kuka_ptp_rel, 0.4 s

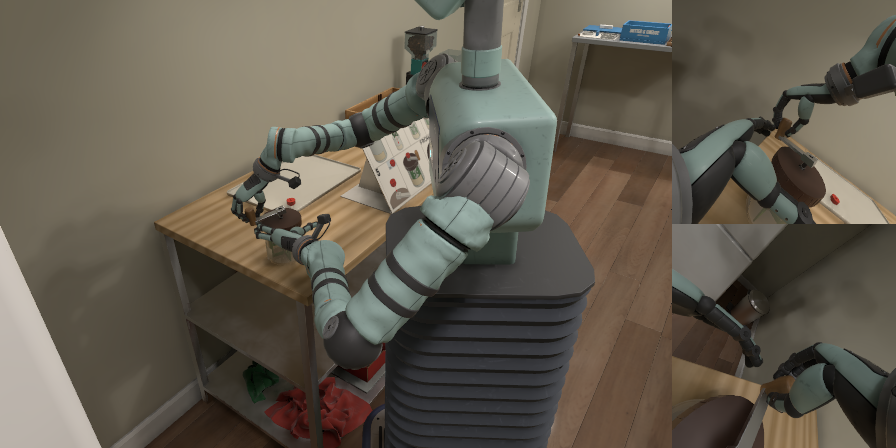R joints 40 42 -41 110 60 -97 54, 493 -166 144, 6 -24 -97, 89 45 -6, 15, tips 13 26 104, 20 54 105, 5 55 105. L joints 39 22 -74 96 122 34 -12, 401 -139 139, 5 -99 -14, -100 -5 0, 81, tips 13 30 91, 17 -108 92, 4 -109 92. Torso joints 317. Base. Camera 185 883 779, 8 -84 -53, -100 -7 -4

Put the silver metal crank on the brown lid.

R: PTP_REL {A1 -3.43, A2 1.64, A3 1.86, A4 3.66, A5 -5.61, A6 7.13, A7 -1.79}
R: GRIP(0.5)
R: SET_thumb({thumb_x 0.2, thumb_y 1.4, thumb_z -1.1})
R: SET_index({index_x -0.1, index_y -1.2, index_z -0.2})
R: SET_middle({middle_x 0.1, middle_y -1.0, middle_z -0.1})
